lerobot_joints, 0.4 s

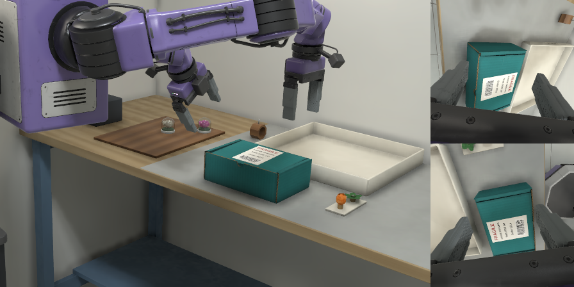R joints 105 32 68 72 -44 -97 -37, 609 -208 213, 0 0 -100, -98 -22 0, 94. L joints 79 16 89 110 -92 -123 56, 475 -12 179, 56 13 -82, 80 18 57, 94. Torso joints 794. Base. Camera -504 -1250 614, 61 73 -31, 78 -62 5
{"right_j1.pos": 105.0, "right_j2.pos": 32.3, "right_j3.pos": 67.8, "right_j4.pos": 71.8, "right_j5.pos": -43.6, "right_j6.pos": -97.4, "right_j7.pos": -37.2, "right_grip.pos": 99, "left_j1.pos": 79.4, "left_j2.pos": 16.1, "left_j3.pos": 89.3, "left_j4.pos": 109.8, "left_j5.pos": -91.7, "left_j6.pos": -123.3, "left_j7.pos": 56.5, "left_grip.pos": 100, "t1.pos": 793.7, "forward.pos": 0.0, "left.pos": 0.0, "turn_left.pos": 0.0}

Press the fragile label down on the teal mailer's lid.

{"done": true}
